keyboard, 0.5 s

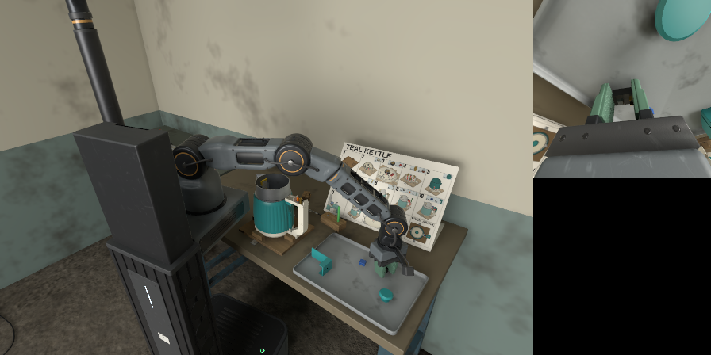R 331 712 679, 1 100 0, -94 1 -34, 29. Base. Camera 736, -3 47 88, 100 6 0

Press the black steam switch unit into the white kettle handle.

> r7 z15
